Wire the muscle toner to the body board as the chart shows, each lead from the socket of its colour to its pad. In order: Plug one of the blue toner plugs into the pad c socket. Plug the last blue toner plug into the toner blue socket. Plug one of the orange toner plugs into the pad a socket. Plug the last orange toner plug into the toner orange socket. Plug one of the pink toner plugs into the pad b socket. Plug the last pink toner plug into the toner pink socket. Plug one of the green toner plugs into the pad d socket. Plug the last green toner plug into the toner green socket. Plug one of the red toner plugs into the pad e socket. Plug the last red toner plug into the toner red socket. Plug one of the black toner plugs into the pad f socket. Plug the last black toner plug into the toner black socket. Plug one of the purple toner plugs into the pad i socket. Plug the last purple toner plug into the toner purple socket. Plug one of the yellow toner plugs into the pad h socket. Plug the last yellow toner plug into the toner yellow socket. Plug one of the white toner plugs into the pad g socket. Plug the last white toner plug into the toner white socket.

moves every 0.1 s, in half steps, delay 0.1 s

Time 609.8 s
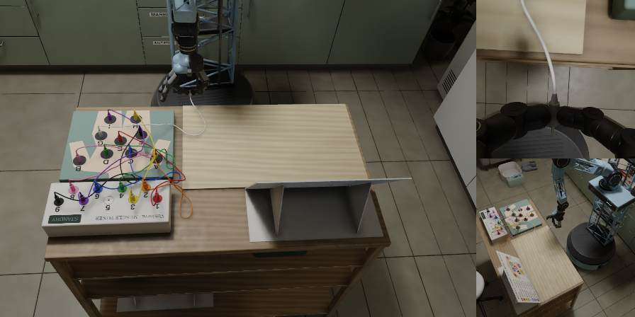C553 R472796545502596472400500493005t500483658i530601673m500511660r470611668e468615548

R500554500465502498500e475620459
R500560498471502499500e478622465
R499564494477500498500e484618474
R499566494484500499500
R499564494490500500500
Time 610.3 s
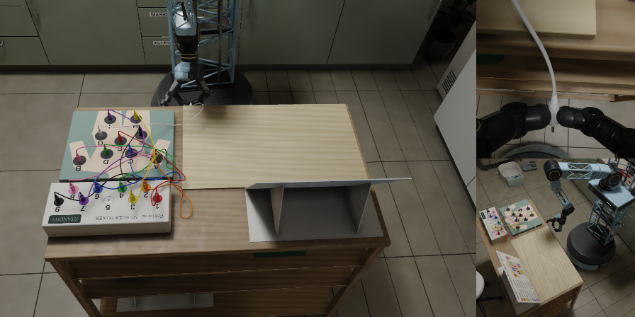C553 R472811544504584447400500493005t500483658i530601673m500511660r470611668e462645539

R501562492
R501556494
R499550496
R499542496
R501534496
